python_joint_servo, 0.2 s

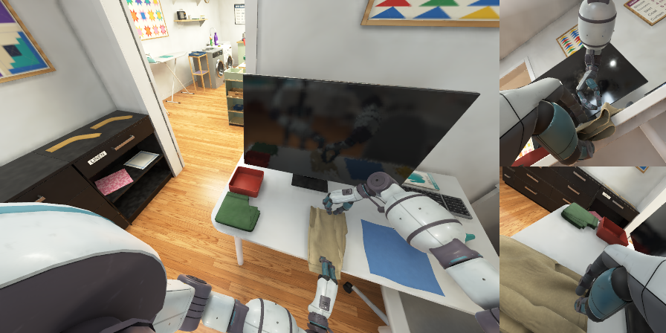R joints 55 33 -57 70 91 -72 -74, 689 -143 355, 0 0 -100, -10 99 0, 5, tips 21 45 153, 30 70 154, 6 70 154. L joints 19 8 -84 81 -86 -89 106, 438 -152 282, 87 11 -47, -47 -5 -88, 36, tips 22 -29 153, 29 -85 155, 6 -86 155. Torso joints 570. Base. Head 25 43. Camera 100 35 1080, 66 31 -68, 43 -90 0
right.servo_j([0.952, 0.569, -1.000, 1.228, 1.591, -1.253, -1.294])
right.gripper.move(0.005)
right.move_thumb(0.021, 0.045, 0.153)
right.move_index(0.030, 0.070, 0.154)
right.move_middle(0.006, 0.070, 0.154)
left.servo_j([0.324, 0.148, -1.460, 1.412, -1.500, -1.555, 1.844])
left.gripper.move(0.036)
left.move_thumb(0.022, -0.029, 0.153)
left.move_index(0.029, -0.085, 0.155)
left.move_middle(0.006, -0.086, 0.155)
torso.move(0.570)
base.move(0.000, 0.000, 0.000)
head.move(0.442, 0.747)

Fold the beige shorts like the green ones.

right.move_thumb(0.022, 0.046, 0.153)
right.move_index(0.030, 0.071, 0.154)
left.servo_j([0.324, 0.150, -1.459, 1.421, -1.500, -1.555, 1.837])
left.gripper.move(0.023)
left.move_thumb(0.022, -0.038, 0.153)
left.move_index(0.029, -0.078, 0.155)
left.move_middle(0.006, -0.080, 0.155)
